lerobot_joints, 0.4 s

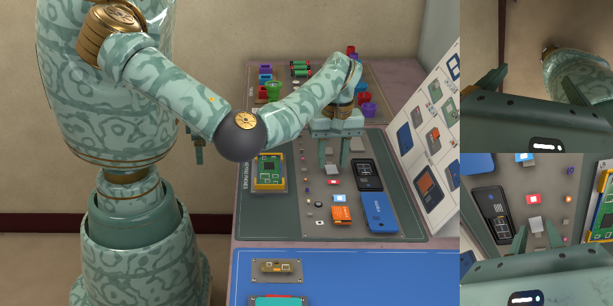R joints 70 32 -64 91 106 -122 -2, 529 -179 831, -1 -1 -100, -99 -10 1, 37. L joints -31 12 4 113 37 -85 26, 169 309 570, -1 -1 -100, 1 -100 1, 110. Torso joints 267. Base. Camera 366 -1147 1433, -6 86 -51, 100 5 -4
{"right_j1.pos": 69.8, "right_j2.pos": 32.1, "right_j3.pos": -64.4, "right_j4.pos": 91.3, "right_j5.pos": 106.5, "right_j6.pos": -122.2, "right_j7.pos": -2.0, "right_grip.pos": 34, "left_j1.pos": -30.8, "left_j2.pos": 12.0, "left_j3.pos": 4.0, "left_j4.pos": 112.6, "left_j5.pos": 37.4, "left_j6.pos": -85.3, "left_j7.pos": 26.4, "left_grip.pos": 100, "t1.pos": 266.5, "forward.pos": 0.0, "left.pos": 0.0, "turn_left.pos": 0.0}

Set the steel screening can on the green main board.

{"right_j1.pos": 65.7, "right_j2.pos": 33.2, "right_j3.pos": -59.5, "right_j4.pos": 91.4, "right_j5.pos": 104.6, "right_j6.pos": -118.7, "right_j7.pos": -6.3, "right_grip.pos": 34, "left_j1.pos": -30.7, "left_j2.pos": 12.0, "left_j3.pos": 4.0, "left_j4.pos": 112.3, "left_j5.pos": 37.4, "left_j6.pos": -85.2, "left_j7.pos": 26.3, "left_grip.pos": 100, "t1.pos": 267.4, "forward.pos": 0.0, "left.pos": 0.0, "turn_left.pos": 0.0}
